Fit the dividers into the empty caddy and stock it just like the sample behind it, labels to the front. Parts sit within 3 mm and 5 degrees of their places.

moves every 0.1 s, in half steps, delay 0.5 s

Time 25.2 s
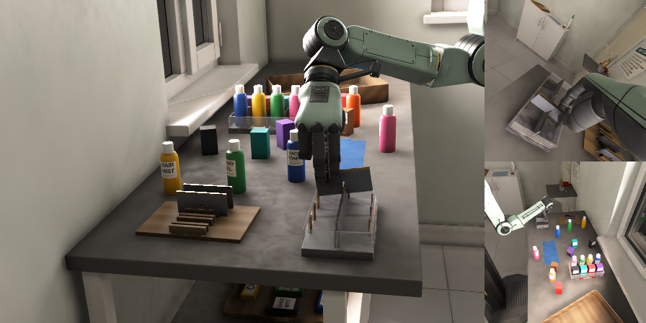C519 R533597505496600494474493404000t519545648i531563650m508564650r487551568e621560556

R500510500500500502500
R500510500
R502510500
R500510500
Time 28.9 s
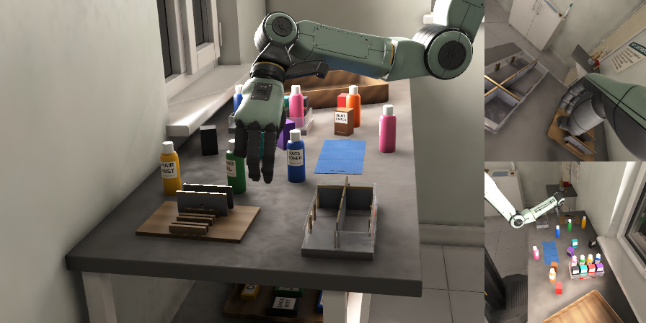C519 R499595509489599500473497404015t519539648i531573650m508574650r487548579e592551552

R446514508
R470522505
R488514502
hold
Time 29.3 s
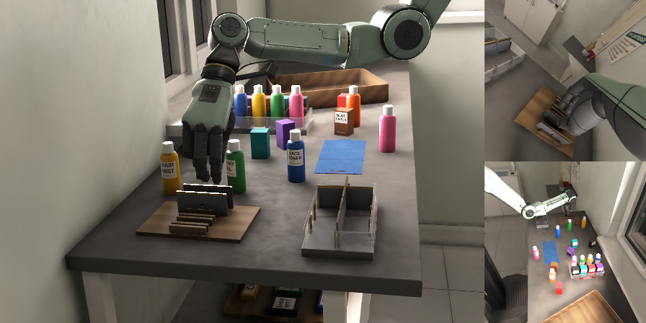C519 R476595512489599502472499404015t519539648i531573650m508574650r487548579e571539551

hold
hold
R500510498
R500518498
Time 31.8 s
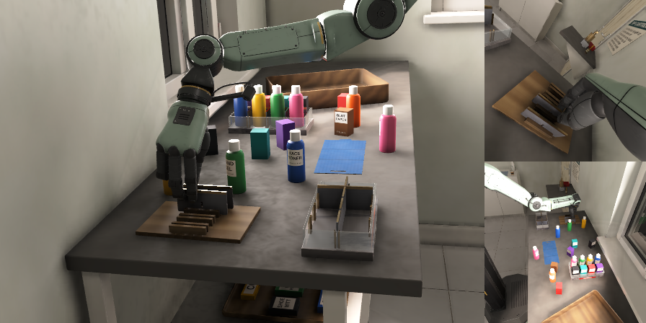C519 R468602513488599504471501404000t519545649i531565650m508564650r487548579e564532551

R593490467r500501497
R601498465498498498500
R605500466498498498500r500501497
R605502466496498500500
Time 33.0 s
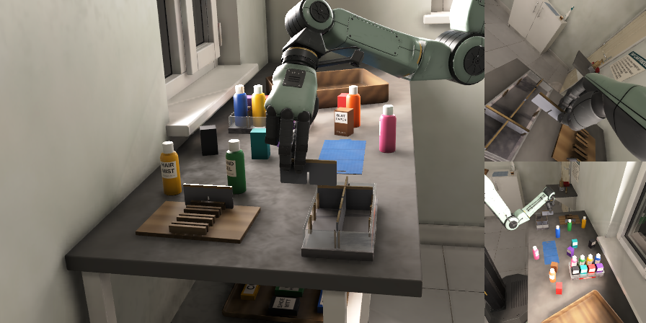C519 R523587495486599499474496404000t519546649i531564650m509564650r487551568e611558551

R500502500498500500500
hold
hold
R500502500500498498500
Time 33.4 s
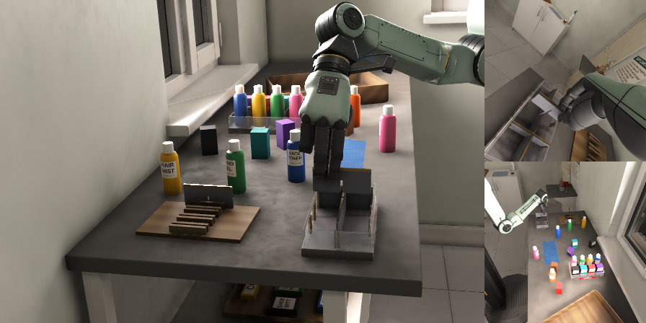C519 R532591492487599499474496403000t519546649i531564650m509564650r487551567e619559553

R498506500500494498500
R498508500500496496500
R498510500
R498512500498500494500
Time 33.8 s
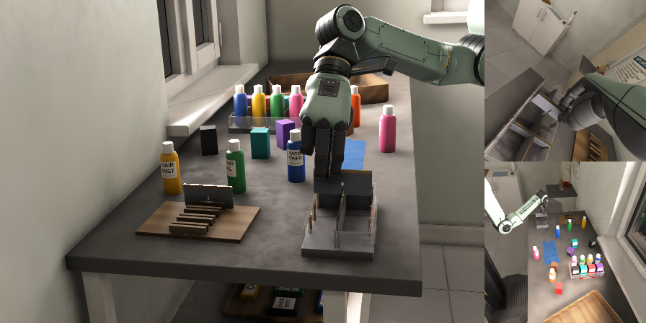C519 R532591492487599498474495403000t519546649i531564650m509564650r487551567e619559553

R500512500498500494500
hold
R500502500
hold
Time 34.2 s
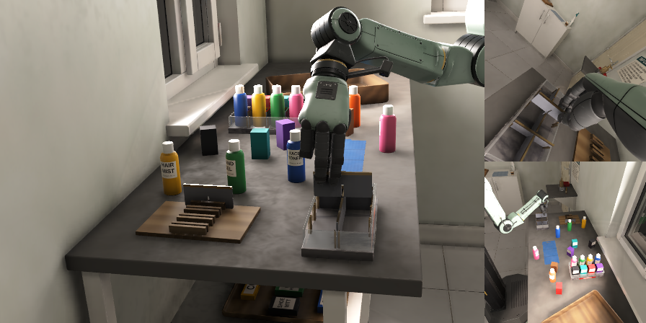C519 R531593492489599498477495403000t519546649i531564650m509564650r487551567e618559553

hold
hold
R498504500498500496500
R496508500498500494500
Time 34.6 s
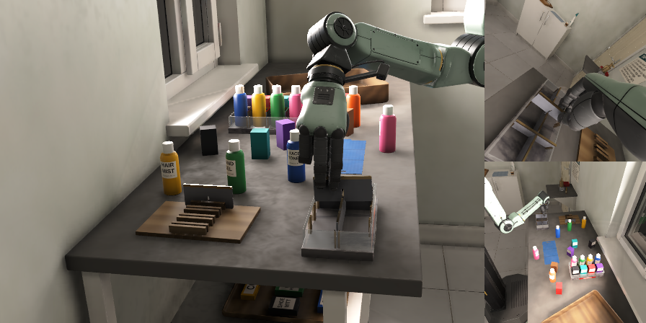C519 R531595492492600497476495403000t519546649i531564650m509564650r487551567e617559553

R496510502498500494500
R496510502498500494500
R496506502
R494504502
R498504500502500502500
R502504498502500508500
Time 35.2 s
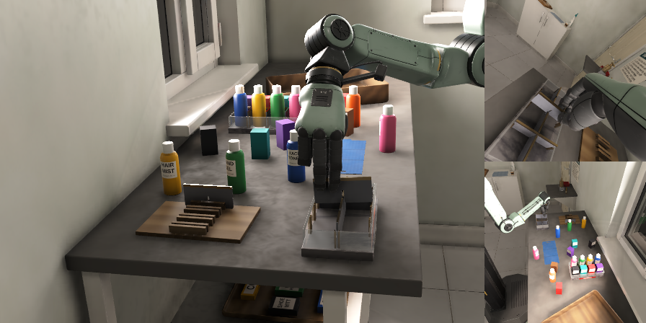C519 R531596492495600496476495403000t519546649i531564650m509564650r487551567e615559552

R506506498502500510500
R506508500504500510500
R506508500504500508500
R504508498502500506500
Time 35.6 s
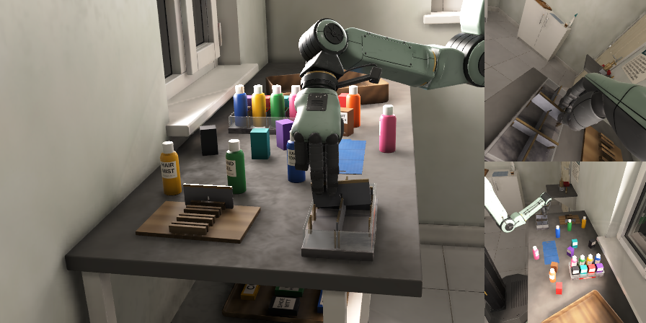C519 R530597493497600496476495403000t520546649i531564650m509564650r487551567e614559552

R502512500500500504500
R502512500
R500510500
R500510500
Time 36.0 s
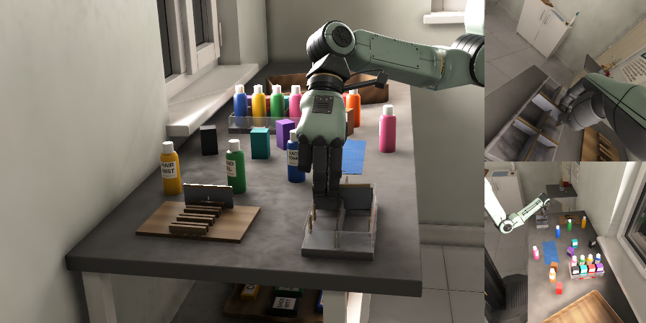C519 R531599492490599498477496403000t520546649i531564650m509564650r487551567e619559553

R500508500
R500508500
R500508500
R500508500
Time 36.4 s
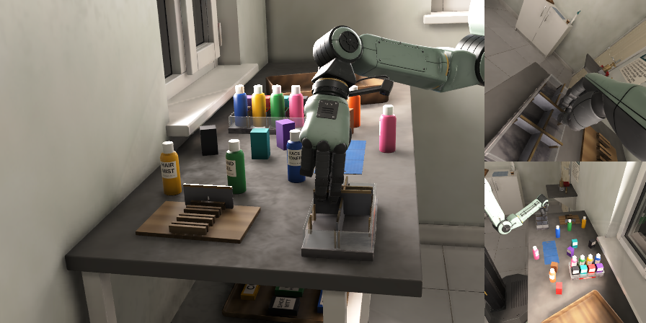C519 R531601492487599498477495403000t520546649i531564650m509564650r487551567e620560554

R500506500
hold
hold
Rt500505499i499498500m500497499
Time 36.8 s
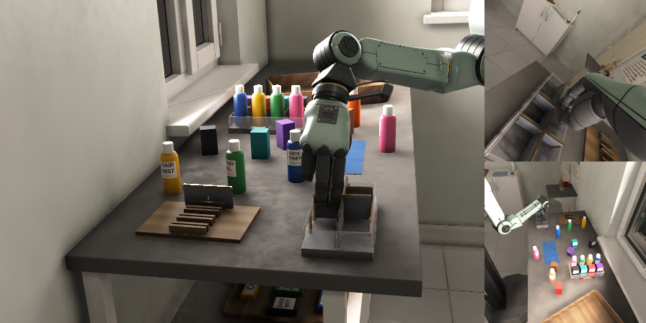C519 R531603492487599498477495403000t520546649i531564650m509564650r487551567e620560554

Rt501500500i500499500m500499500
Rt500499500i500501500m500501500
hold
Rt500499500i500501500m500501500
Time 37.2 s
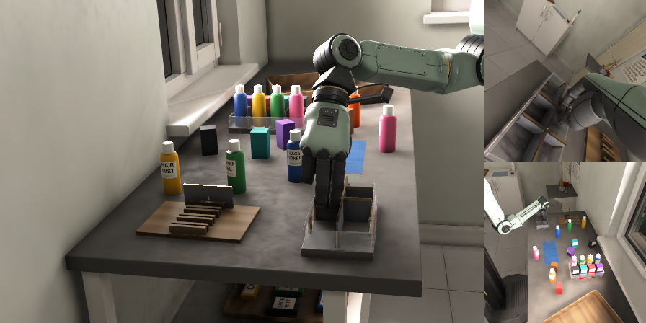C519 R531604492487599498477495403000t520546649i531564650m509564650r487551567e621560554

Ri500502500m500502500
Rt500495500i500505500m500506500r500500501
Rt500493500i500508500m500509500r500498506
Rt500495500m500507500r500497508
Rt500498500r500497508
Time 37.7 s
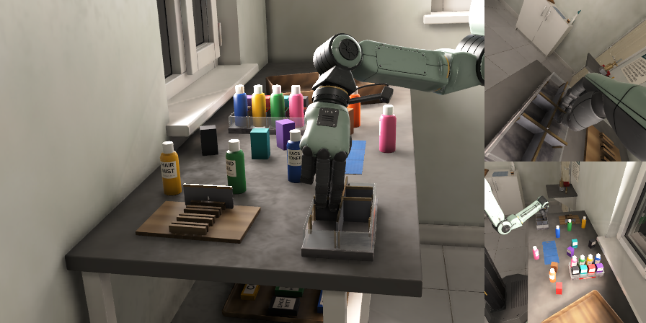C519 R531604492487599498477495403002t520544649i531565650m509565650r487551567e621560554

Rr500499506
Rm499500500r500500504
R500488500
R500466500i499500500
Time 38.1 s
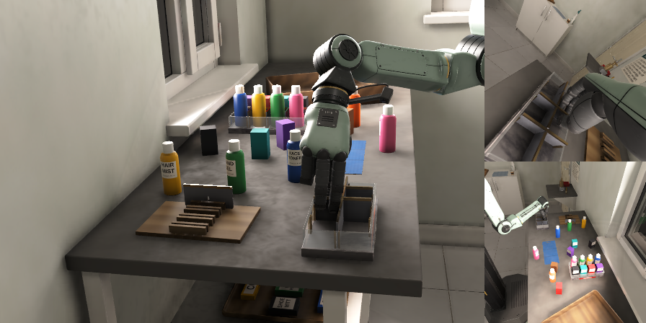C519 R531604492487599498477495403016t519538649i531573650m509573650r487549573e621560554

R494456504r500500501
R482460509
R463472519500502496500
R441488528
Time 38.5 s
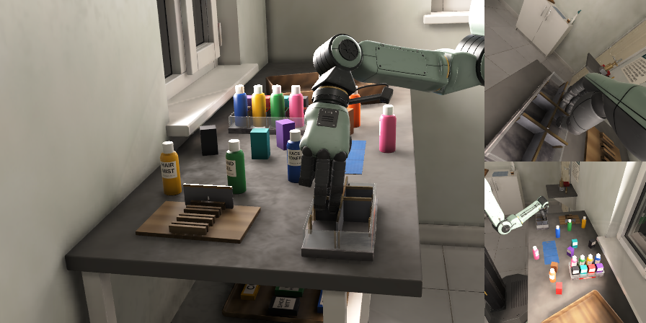C519 R531602492487599498477495403017t520538649i531574650m508574650r487548579e620560554

R425498535502502496500
R417500541502502494500
R412498543500502494500
R412498543500502496500
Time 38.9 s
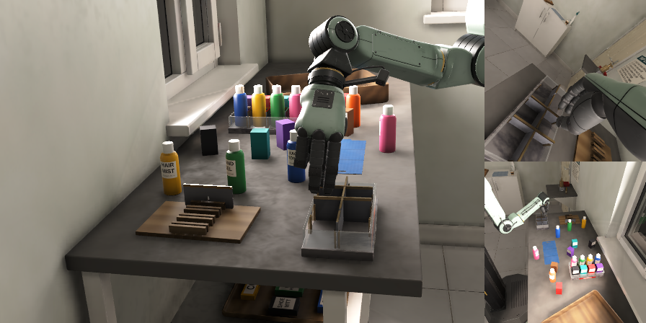C519 R527595494488599498476495403017t520538649i530574650m508574650r487548580e615559553

R412498543502502496500
R412500543502502496500
R412500543500504496500
R415498541500504496500
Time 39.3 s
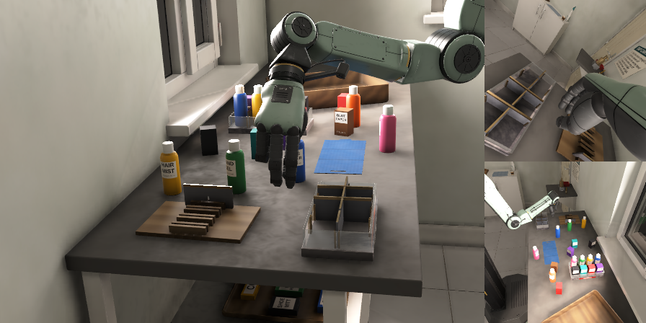C519 R509595503492600499475497403017t520538649i530574650m508574650r487548580e599554551

R421498539502502496500
R429500536502502498500
R441506528500502498500
R461516519
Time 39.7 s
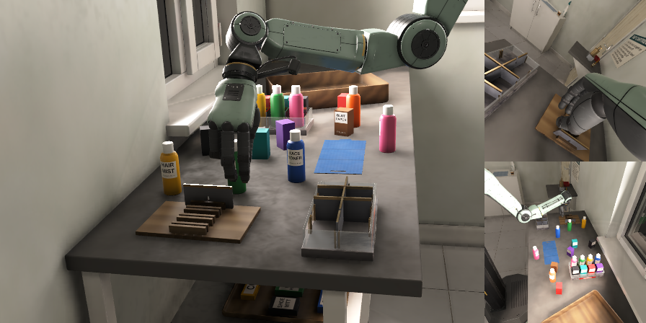C519 R489595512497600499473498404017t520538649i530574650m508574650r487548580e580545553

R480520511
hold
hold
R502500498
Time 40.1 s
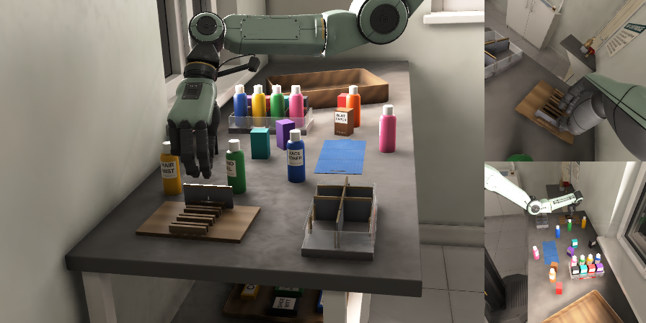C519 R473595520500600500472500404017t520538649i530574650m508574650r487548580e562531555

hold
hold
R500508500
R500516500
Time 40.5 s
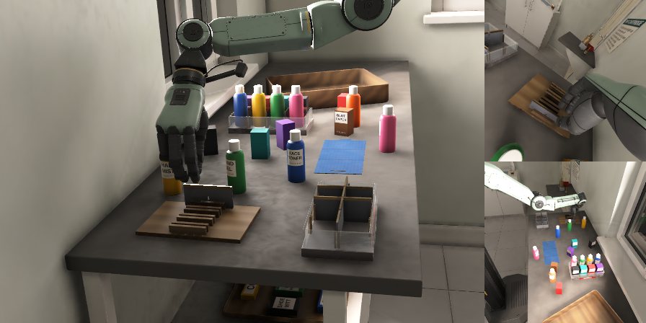C519 R471598521500600500471500404017t520538649i530574650m508574650r487548580e559528556

R500524500
R498526500
R500524500
R500520500
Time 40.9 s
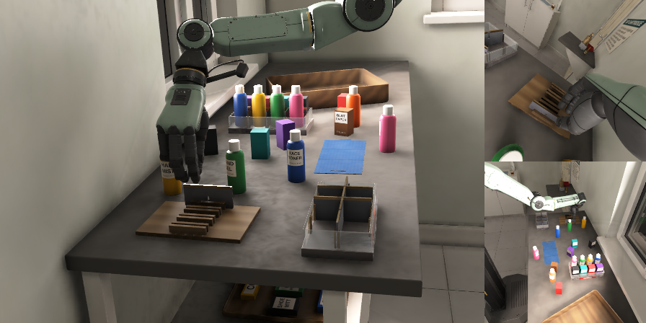C519 R471599521500600500471500404017t520538649i530574650m508574650r487548580e559528556

R500512500
hold
hold
Rt500503500i500497500m500497500
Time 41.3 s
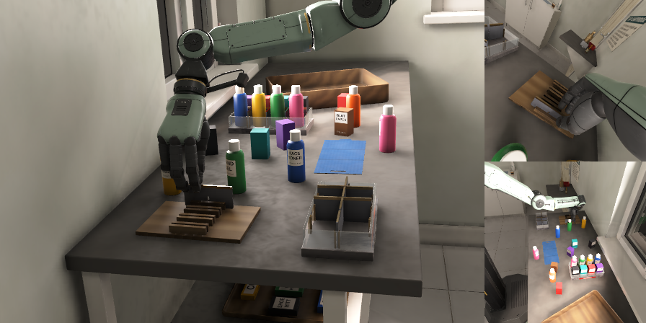C519 R470604521500600500471500404017t520538649i530574650m508574650r487548580e557526556

Rt500506500i500494500m500494500
Rt500506500i500494500m500494500
Rt500506499i500494499m500494499
Rt500506499i500494499m500494499
Rt500505500i500495500m500494500
